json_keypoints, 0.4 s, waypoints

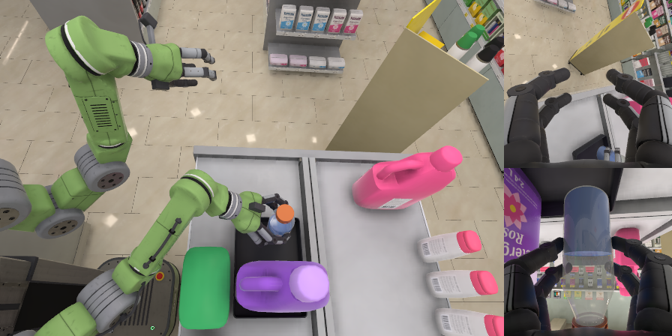R 670 195 141, 80 -9 -59, 10 99 -2, 52, tips 19 -34 146, 18 34 146, -18 31 146, -18 -30 146. L 464 497 336, 60 50 -62, 78 -22 58, 44, tips 19 30 147, 18 -30 147, -18 -30 146, -18 29 146. Camera 548 33 799, 7 43 -90, 100 0 7
{"right": {"points": [574.3, 206.2, 211.7, 666.8, 159.4, 141.4, 674.1, 230.9, 140.1], "thumb": [18.5, -33.7, 145.6], "index": [18.4, 34.2, 145.6], "middle": [-18.4, 30.6, 145.7], "ring": [-18.4, -30.3, 145.6]}, "left": {"points": [391.7, 436.6, 410.7, 489.1, 489.8, 354.9, 438.6, 504.3, 317.7], "thumb": [18.6, 30.0, 146.8], "index": [18.4, -30.3, 147.0], "middle": [-18.4, -30.2, 146.4], "ring": [-18.4, 29.3, 146.3]}}

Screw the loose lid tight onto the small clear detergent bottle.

{"right": {"points": [577.0, 206.6, 174.3, 667.0, 163.3, 101.9, 674.9, 219.8, 100.5], "thumb": [18.6, 1.9, 131.6], "index": [19.4, -15.8, 120.6], "middle": [-17.4, -16.3, 120.9], "ring": [-17.4, 14.7, 124.6]}, "left": {"points": [375.3, 448.8, 412.5, 470.3, 503.9, 354.5, 419.6, 514.0, 316.5], "thumb": [18.6, 30.7, 147.1], "index": [18.4, -30.9, 147.0], "middle": [-18.4, -30.9, 146.4], "ring": [-18.4, 30.2, 146.3]}}
